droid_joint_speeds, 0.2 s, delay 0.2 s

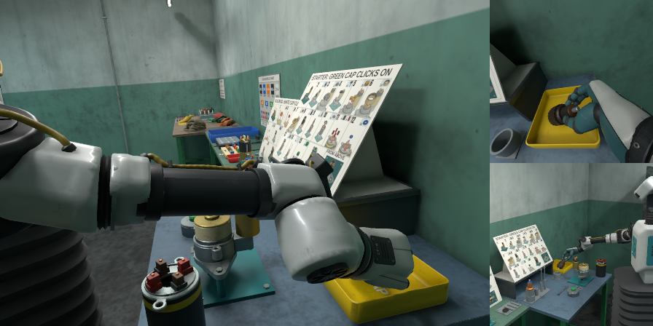R joints -3 68 72 109 -26 16, 472 -609 78, 51 55 -66, 73 -68 0, 19, tips 14 30 124, 24 63 125, 6 65 125, -11 43 56, -22 41 51. Torso joints 346. Base. Camera 56 -832 361, 60 75 -25, 77 -64 -7

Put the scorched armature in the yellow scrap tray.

[0.29, -0.18, -0.51, 0.29, -0.36, -0.50, 0.95, 0.000, 0.000, 0.000, 0.000, 0.000, 0.000, 0.000, 0.000, 0.000, 0.000, 0.000, 0.000, 0.000, 0.000, 0.000, 0.000, 0.000, 0.000, 0.00]
